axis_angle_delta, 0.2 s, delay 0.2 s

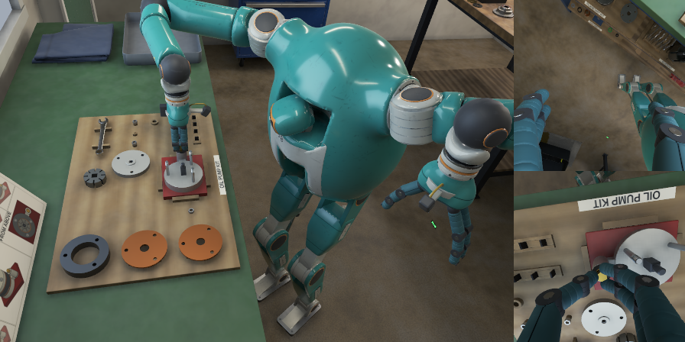R 341 -232 83, 0 0 -100, 57 82 0, 1, tips 0 -10 145, 12 8 147, -12 9 147. L 233 399 265, 1 0 -100, 0 -100 0, 126, tips 0 75 145, 12 -74 147, -12 -74 147. Base. Camera 787 512 822, -51 -50 -69, -75 66 7

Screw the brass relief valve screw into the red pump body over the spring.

right position: -0.1 0.2 0.1; rotation: 0.00 0.00 -1.00 47.6; gripper: 0.0; thumb: 0.0 1.0 -0.5; index: 0.0 -0.7 -0.3; middle: 0.0 -0.9 -0.4
left position: 0.0 0.0 0.0
base: 0.0 0.0 0.0
